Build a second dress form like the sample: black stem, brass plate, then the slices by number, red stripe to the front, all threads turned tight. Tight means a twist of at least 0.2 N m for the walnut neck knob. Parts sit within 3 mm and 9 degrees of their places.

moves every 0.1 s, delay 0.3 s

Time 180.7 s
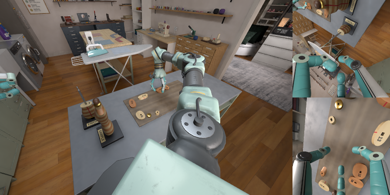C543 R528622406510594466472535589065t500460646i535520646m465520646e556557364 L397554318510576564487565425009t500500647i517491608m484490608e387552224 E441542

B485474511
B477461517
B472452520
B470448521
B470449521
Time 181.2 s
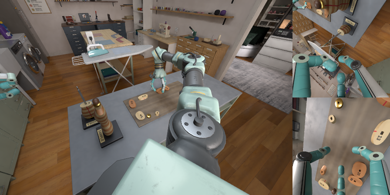C542 R529621407511594467472535589065t500460646i535520646m465520646e561557367 L398555318511576564488565425009t500500647i517491608m484490608e392552226 E441542

B473454520
B478463516
B486476510
B493489505
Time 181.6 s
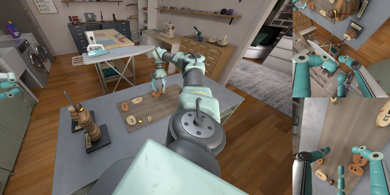C543 R527623406510593466472535589065t500460646i535520646m465520646e555557365 L397554318510576564487565425009t500500647i517491608m484490608e387552224 E441542

B493491504
B486482508
B477468514
B470458518
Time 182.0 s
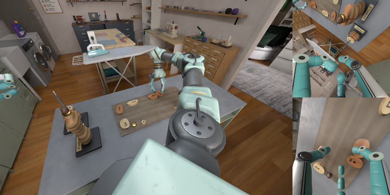C543 R526622405510593466472535589065t500460646i535520646m465520646e554557363 L396554317510576564487565425009t500500647i517491608m484490608e384553222 E441542

B464452520
B463450521
B466453521
B472461518
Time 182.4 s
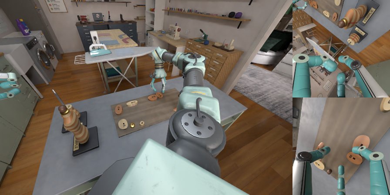C542 R530622407511594466472535589065t500460646i535520646m465520646e561557366 L399554318511576564487565425009t500500647i517491608m484490608e392552226 E441542

L490502495500500499500 B479473513
B489486506
hold
hold
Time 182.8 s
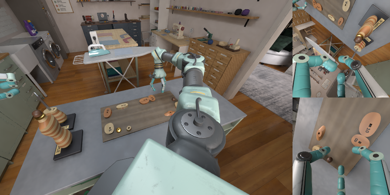C543 R526623406510594466472535589065t500460646i535520646m465520646e553557364 L396554318510576564487565425009t500500647i517491608m484490608e384553223 E441542

hold
hold
L506497501
hold
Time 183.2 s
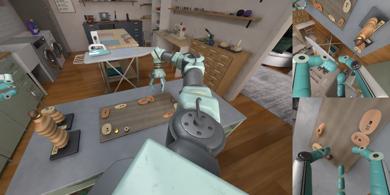C543 R527622406510594466472535589065t500460646i535520646m465520646e556557364 L396555317511576564487565425009t500500647i517491608m484490608e386553223 E441542

hold
hold
hold
hold
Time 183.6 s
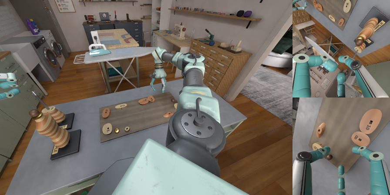C543 R528622406510594466472535589065t500460646i535520646m465520646e556557364 L398554318510576564487565425009t500500647i517491608m484490608e387552224 E441542

hold
R501504499
R500511498
R499521498
